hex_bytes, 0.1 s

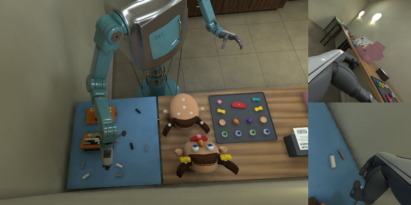R -316 1025 105, -41 91 -2, 9 1 -100, 9, tips 18 30 107, 18 64 108, 6 43 74. L 446 1035 808, 0 0 -100, -100 -2 0, 96, tips 15 12 123, 21 -106 124, 4 -106 125. Base. Camera 1114, -5 92 38, 100 6 0

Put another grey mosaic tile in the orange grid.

8828DD874800800800E72800800800800800800800800800800800800800800800000800800800800800800800800800800800800
